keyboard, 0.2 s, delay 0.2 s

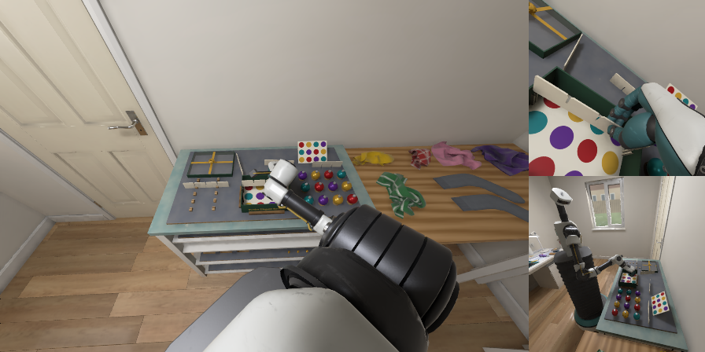R 34 620 517, -5 99 9, -6 -10 99, 0, tips 15 40 124, 24 52 125, 7 52 125, -10 43 56, -22 42 51. Base. Head -42 49. Camera 717, 0 75 66, 100 0 0

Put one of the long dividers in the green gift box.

> f3 s1
